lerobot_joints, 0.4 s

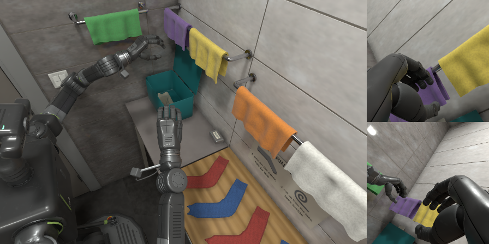R joints 88 49 -67 113 -143 -4 -123, 472 -1 1253, 36 89 -28, 10 26 96, 35, tips 15 22 124, 21 72 125, 4 72 125, -13 73 122, -28 75 109. L joints 95 62 -55 111 22 -57 59, 589 312 1313, 90 7 -43, -43 -3 -90, 31, tips 15 -24 124, 21 -69 125, 4 -70 125, -13 -70 121, -28 -72 109. Torso joints 249. Base. Camera 310 -476 1755, 30 61 -73, 90 -44 0
{"right_j1.pos": 88.2, "right_j2.pos": 48.7, "right_j3.pos": -66.6, "right_j4.pos": 113.3, "right_j5.pos": -142.8, "right_j6.pos": -4.3, "right_j7.pos": -122.8, "right_grip.pos": 37, "right_thumb_x.pos": 14.8, "right_thumb_y.pos": 21.9, "right_thumb_z.pos": 124.3, "right_index_x.pos": 20.8, "right_index_y.pos": 72.3, "right_index_z.pos": 125.3, "right_middle_x.pos": 4.1, "right_middle_y.pos": 72.1, "right_middle_z.pos": 125.4, "right_ring_x.pos": -12.9, "right_ring_y.pos": 72.9, "right_ring_z.pos": 121.5, "right_little_x.pos": -27.8, "right_little_y.pos": 74.7, "right_little_z.pos": 109.5, "left_j1.pos": 94.7, "left_j2.pos": 61.6, "left_j3.pos": -55.1, "left_j4.pos": 111.5, "left_j5.pos": 21.7, "left_j6.pos": -57.0, "left_j7.pos": 58.8, "left_grip.pos": 32, "left_thumb_x.pos": 14.6, "left_thumb_y.pos": -23.8, "left_thumb_z.pos": 123.9, "left_index_x.pos": 21.2, "left_index_y.pos": -69.3, "left_index_z.pos": 125.3, "left_middle_x.pos": 3.8, "left_middle_y.pos": -70.0, "left_middle_z.pos": 125.0, "left_ring_x.pos": -12.5, "left_ring_y.pos": -70.4, "left_ring_z.pos": 121.4, "left_little_x.pos": -27.7, "left_little_y.pos": -71.9, "left_little_z.pos": 109.4, "t1.pos": 249.1, "forward.pos": 0.0, "left.pos": 0.0, "turn_left.pos": 0.0}

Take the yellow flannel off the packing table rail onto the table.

{"right_j1.pos": 87.7, "right_j2.pos": 48.2, "right_j3.pos": -69.2, "right_j4.pos": 110.8, "right_j5.pos": -139.0, "right_j6.pos": -6.7, "right_j7.pos": -126.4, "right_grip.pos": 37, "right_thumb_x.pos": 15.0, "right_thumb_y.pos": 21.7, "right_thumb_z.pos": 124.3, "right_index_x.pos": 20.8, "right_index_y.pos": 72.3, "right_index_z.pos": 125.3, "right_middle_x.pos": 4.1, "right_middle_y.pos": 72.4, "right_middle_z.pos": 125.4, "right_ring_x.pos": -12.9, "right_ring_y.pos": 73.0, "right_ring_z.pos": 121.5, "right_little_x.pos": -27.8, "right_little_y.pos": 74.8, "right_little_z.pos": 109.5, "left_j1.pos": 86.4, "left_j2.pos": 57.8, "left_j3.pos": -47.3, "left_j4.pos": 109.2, "left_j5.pos": 20.8, "left_j6.pos": -57.4, "left_j7.pos": 53.8, "left_grip.pos": 32, "left_thumb_x.pos": 14.8, "left_thumb_y.pos": -23.6, "left_thumb_z.pos": 123.9, "left_index_x.pos": 21.1, "left_index_y.pos": -69.4, "left_index_z.pos": 125.2, "left_middle_x.pos": 3.8, "left_middle_y.pos": -70.0, "left_middle_z.pos": 125.0, "left_ring_x.pos": -12.5, "left_ring_y.pos": -69.8, "left_ring_z.pos": 121.4, "left_little_x.pos": -27.7, "left_little_y.pos": -72.1, "left_little_z.pos": 109.4, "t1.pos": 290.3, "forward.pos": 0.0, "left.pos": 0.0, "turn_left.pos": 0.0}
